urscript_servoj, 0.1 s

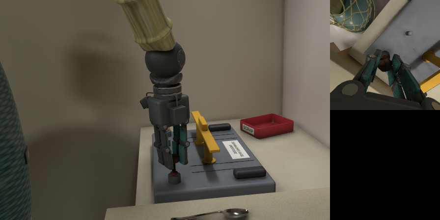R joints 158 10 21 132 -30 -34 121, 526 -112 66, 0 0 -100, 98 21 0, 27. Torso joints 562. Base. Camera 306 -788 380, 29 92 -27, 95 -32 -8
servoj([2.7576, 0.1733, 0.3686, 2.3018, -0.5296, -0.5957, 2.1043])
rq_move(194)
set_torso([0.562])
set_base([0.000, 0.000, 0.0000])

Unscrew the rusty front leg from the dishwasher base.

servoj([2.7564, 0.1800, 0.3715, 2.3013, -0.5386, -0.6005, 2.0856])
rq_move(255)
set_base([0.000, 0.000, -0.0001])
